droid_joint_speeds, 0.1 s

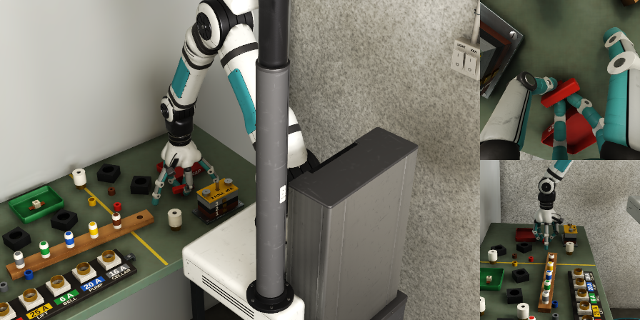R joints 12 37 112 0 31 8, 536 -102 23, 0 0 -100, 94 -35 0, 23, tips 0 -20 146, 90 -29 145, 11 15 145, -11 15 145, -90 -29 145. Torso joints 724. Base. Camera -748 928 1250, 59 -57 -57, -70 -71 -1

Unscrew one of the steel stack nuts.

[-0.01, -0.04, 0.02, 0.00, 0.01, 0.01, 0.79, 0.000, 0.000, 0.000, 0.012, -0.004, -0.015, 0.000, 0.000, 0.000, 0.000, 0.000, 0.000, -0.013, -0.004, -0.015, 0.000, 0.000, 0.000, 0.00]
